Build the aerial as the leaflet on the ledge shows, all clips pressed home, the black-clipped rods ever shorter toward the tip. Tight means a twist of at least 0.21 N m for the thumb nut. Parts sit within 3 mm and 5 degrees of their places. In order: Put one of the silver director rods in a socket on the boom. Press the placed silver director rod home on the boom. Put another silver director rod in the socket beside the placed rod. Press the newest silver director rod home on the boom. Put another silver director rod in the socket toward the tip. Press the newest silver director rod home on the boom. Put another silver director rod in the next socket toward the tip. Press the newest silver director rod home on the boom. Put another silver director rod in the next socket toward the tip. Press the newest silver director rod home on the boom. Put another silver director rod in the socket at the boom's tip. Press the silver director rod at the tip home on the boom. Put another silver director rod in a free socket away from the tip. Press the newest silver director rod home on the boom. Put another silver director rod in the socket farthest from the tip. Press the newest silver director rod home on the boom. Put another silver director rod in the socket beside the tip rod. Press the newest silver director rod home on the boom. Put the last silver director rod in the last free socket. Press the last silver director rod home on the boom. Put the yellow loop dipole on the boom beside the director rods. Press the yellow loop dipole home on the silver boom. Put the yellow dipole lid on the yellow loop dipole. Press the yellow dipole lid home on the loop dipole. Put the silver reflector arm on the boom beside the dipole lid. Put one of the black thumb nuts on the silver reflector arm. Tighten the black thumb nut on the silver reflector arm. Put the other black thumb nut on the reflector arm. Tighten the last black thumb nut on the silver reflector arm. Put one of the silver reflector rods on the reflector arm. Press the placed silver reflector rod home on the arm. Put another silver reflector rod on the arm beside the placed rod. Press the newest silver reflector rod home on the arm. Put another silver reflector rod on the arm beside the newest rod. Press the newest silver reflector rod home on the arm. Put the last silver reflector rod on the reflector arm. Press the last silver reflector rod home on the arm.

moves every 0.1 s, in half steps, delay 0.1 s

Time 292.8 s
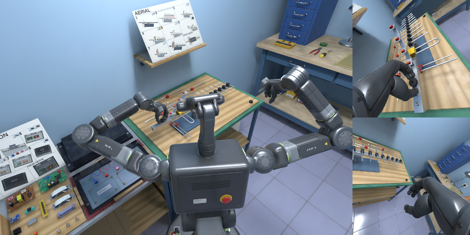C541 R604653455500599510504490599028t515525624i524568625m507568625r490540566l479539560e653660395 L465694471499600499448499415033t515477625i524430625m506429625r490460562l478461556e389657407

L500498500502398500500r500500502l500500502
L500498500500392500500r500500502
L500498500500388500500l501500502e571438569
L500498500500384500500r500500501
L500498500500384500500e593436565
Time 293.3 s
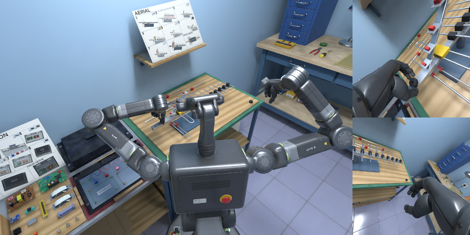C541 R604653455500599510504490599028t515525624i524568625m507568625r490540566l479539560e652660396 L465694471500600500541500409033t515477625i524430625m506429625r490460566l479461559e399645418

L500500498498386502500e604416544
L500498498498384502500t500494500i500505500m500504500e617398522
L498498498500384502500t500493500m500509500e605424516
L498496498500400500500t500494500i500506500m500509500
L498498498500440500500t500499499i500506500m500505500e529506523
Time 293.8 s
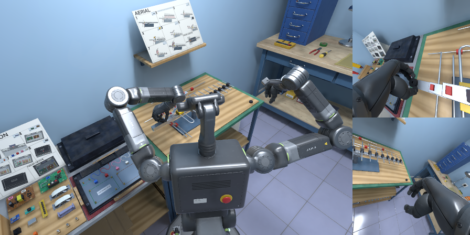C541 R605653455500599510504490599028t515525624i524568625m507568625r490540566l479539560e652660396 L466694472499600500599501489023t514473625i524434626m506435625r490460566l479461559e425625428

L496500498500492500500t501496499i499502499m500501499
L498500498500554500500t502489497i499503499m500503498r500500498l500500499
L500498498500596498500t503482495i499505498m500506497r500500497l500500497
L498498498500612498500t502482495i499506498r500500497l501500497e428510455
L498498498500614500500t501483495i499507498m500507497r500500497
